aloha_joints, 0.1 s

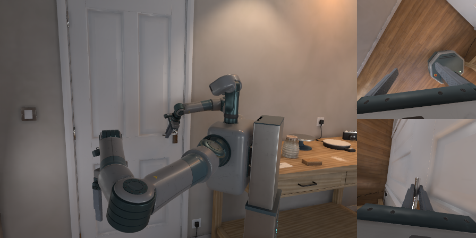R joints 124 65 -124 112 -111 71 2, 655 -476 1010, 51 -23 -83, 59 -60 53, 16. L joints 119 90 -103 135 101 -101 46, 355 454 979, 0 0 -100, 0 -100 0, 128. Torso joints 646. Camera -237 1104 1476, 44 -88 -18, -89 -45 2
[2.075, 1.574, -1.806, 2.357, 1.762, -1.761, 0.802, 1.00, 2.168, 1.137, -2.162, 1.956, -1.939, 1.236, 0.030, 0.12, 0.646]

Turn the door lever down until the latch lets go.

[2.075, 1.574, -1.806, 2.357, 1.762, -1.762, 0.802, 1.00, 2.165, 1.121, -2.168, 1.949, -1.932, 1.254, 0.022, 0.00, 0.645]
